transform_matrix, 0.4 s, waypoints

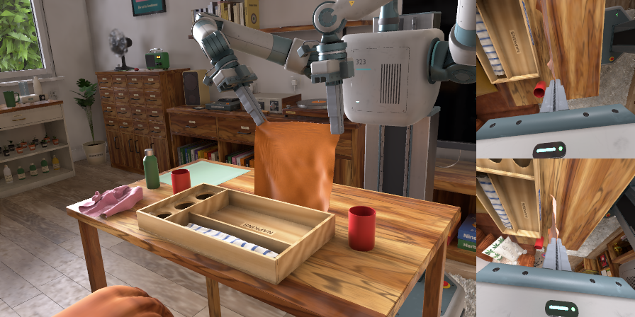R 533 -177 245, 0 59 -81, -100 0 0, 2. L 536 59 242, 1 8 -100, -100 0 -1, 2. Base. Camera 1415 495 460, -73 -63 -28, -64 77 -6
right matrix: 0.000 -1.000 0.005 0.533 -0.807 0.003 0.590 -0.177 -0.590 -0.004 -0.807 0.245; gripper: 0.002
left matrix: -0.003 -1.000 0.007 0.536 -0.997 0.004 0.083 0.059 -0.083 -0.006 -0.997 0.242; gripper: 0.002
base: 0.000 0.000 0.000

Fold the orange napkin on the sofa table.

right matrix: -0.015 -1.000 -0.003 0.484 -0.810 0.010 0.586 -0.178 -0.586 0.011 -0.810 0.209; gripper: 0.000
left matrix: -0.002 -1.000 0.004 0.487 -0.996 0.002 0.084 0.060 -0.084 -0.004 -0.996 0.204; gripper: 0.001
